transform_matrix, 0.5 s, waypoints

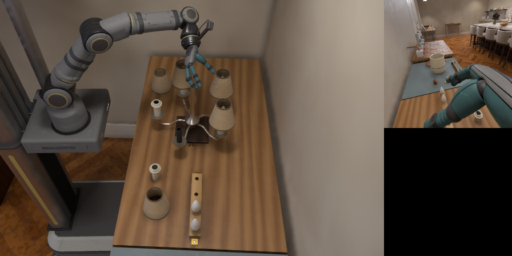R 570 -23 424, 60 -46 -66, -60 -80 0, 76, tips 13 -6 104, 17 81 107, 3 85 105. Base. Camera 505 -885 1165, 2 65 -76, 100 -2 1
matrix: 0.526 -0.604 0.599 0.570 -0.395 -0.797 -0.457 -0.023 0.753 0.004 -0.658 0.424; gripper: 0.076; thumb: 0.013 -0.006 0.104; index: 0.017 0.081 0.107; middle: 0.003 0.085 0.105
base: 0.000 0.000 0.000

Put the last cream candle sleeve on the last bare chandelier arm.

matrix: 0.525 -0.604 0.600 0.568 -0.395 -0.797 -0.456 -0.024 0.754 0.003 -0.657 0.425; index: 0.018 0.084 0.105; middle: 0.004 0.085 0.105
base: -0.098 -0.099 0.074
